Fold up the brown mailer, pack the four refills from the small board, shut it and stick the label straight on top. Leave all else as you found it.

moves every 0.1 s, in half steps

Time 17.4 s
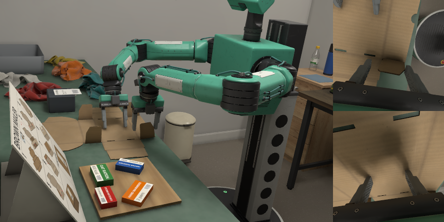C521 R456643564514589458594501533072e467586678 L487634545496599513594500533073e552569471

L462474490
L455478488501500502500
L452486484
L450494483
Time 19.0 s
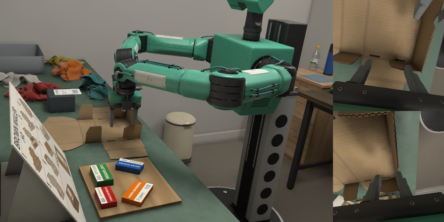C521 R470626569515590459594500534034e467576684 L466630539494599513594501533071e544569477

R533544484e498518486
R519550478e497518476
R508534485e498518480
R503510495e499506490
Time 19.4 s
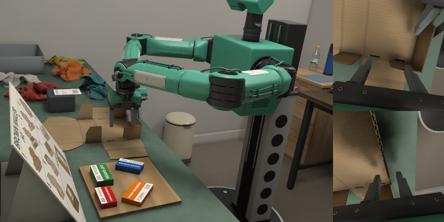C521 R475635565515590459594500534034e467580681 L466630539494599513594501533071e544569477

Re500502500
R501498502500500500466
hold
hold
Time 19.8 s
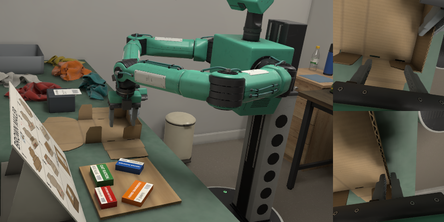C521 R475635565515590458594500534004e467580681 L467630539494599513594501533072e544569477

hold
R500500500 L502502499
R499504498 L492476494
R499510498 L475450484500500500500
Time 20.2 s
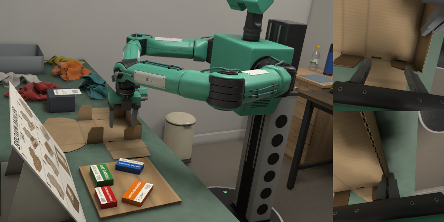C521 R475635565515590458594500534003e467580681 L466629538494599513594501533072e544569477

R502514499 L445454476e472482527
R504518499 L420482468e459494539
R504520499 L407500466e451508547
L412502467500500500500e448510552
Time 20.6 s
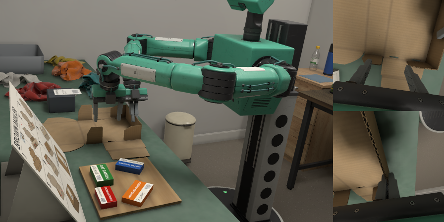C521 R475635565514590458594501534003e467580681 L451623532495599513594500533072e536567484

L447500480
L481500493
hold
hold
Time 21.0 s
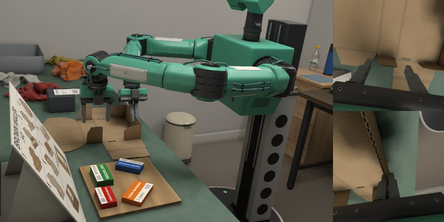C521 R475635565514589458594501534003e467580681 L444623529495599513594500533072e532567488

hold
hold
L499500498
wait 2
L500500500
hold
